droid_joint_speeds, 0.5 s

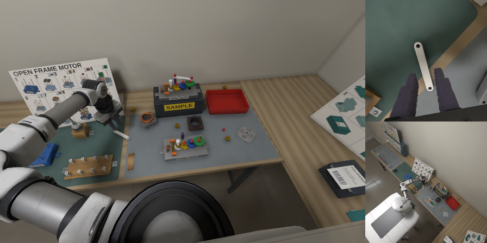R joints -72 94 103 93 87 77 -73, 724 239 70, 0 -1 -100, 79 -61 0, 24. Torso joints 678. Base. Head -9 52. Camera 244 -11 663, 61 -9 -79, -15 -99 0

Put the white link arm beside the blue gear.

[0.00, -0.03, 0.03, -0.04, 0.03, -0.03, 0.01, 0.78, 0.000, 0.000, 0.000, 0.000, 0.00, 0.00]
